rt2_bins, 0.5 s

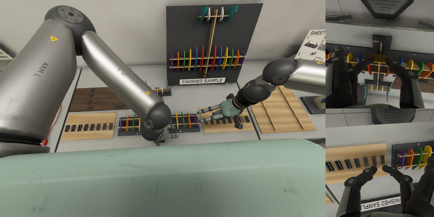R 334 -297 110, 0 14 -99, 0 99 14, 11, tips 0 -15 145, 23 102 129, 0 14 146, -23 102 129. L 285 5 76, 21 -7 -98, 2 100 -7, 23, tips 0 22 145, 23 -87 141, 0 -19 146, -23 -78 145. Base. Camera 117 -6 683, 45 -3 -89, -6 -100 0

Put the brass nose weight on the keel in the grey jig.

0 128 128 128 128 128 128 232 128 128 128 128 128 128 128 128 128 128 128 128 128 127 124 130 133 128 239 128 129 128 128 128 128 128 127 129 128 128 128 128 128 128
